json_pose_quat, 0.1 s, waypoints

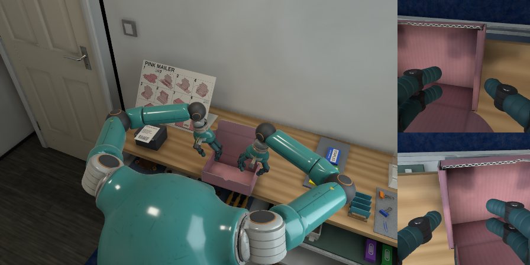R 464 -91 928, 10 17 -98, -3 99 16, 48, tips 0 -33 146, 12 32 147, -12 32 147. L 467 93 934, 8 -21 -98, 0 98 -21, 46, tips 0 31 145, 12 -32 146, -12 -31 147. Base. Camera -424 -282 1890, 68 33 -65, 42 -91 -1
{"right": {"position": [0.464, -0.091, 0.928], "rotation": [0.051, -0.012, 0.995, 0.082], "gripper": 0.048, "thumb": [0.000, -0.033, 0.146], "index": [0.012, 0.032, 0.147], "middle": [-0.012, 0.032, 0.147]}, "left": {"position": [0.467, 0.093, 0.934], "rotation": [0.041, -0.004, 0.994, -0.104], "gripper": 0.046, "thumb": [0.000, 0.031, 0.145], "index": [0.012, -0.032, 0.146], "middle": [-0.012, -0.031, 0.147]}, "base": [0.000, 0.000, 0.000]}

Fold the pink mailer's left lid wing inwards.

{"right": {"position": [0.467, -0.067, 0.918], "rotation": [0.059, -0.012, 0.998, 0.017], "gripper": 0.056, "thumb": [0.000, -0.037, 0.146], "index": [0.012, 0.036, 0.147], "middle": [-0.012, 0.036, 0.147]}, "left": {"position": [0.468, 0.124, 0.940], "rotation": [0.018, -0.005, 0.983, -0.182], "gripper": 0.037, "thumb": [0.000, 0.026, 0.145], "index": [0.012, -0.027, 0.146], "middle": [-0.012, -0.026, 0.147]}}
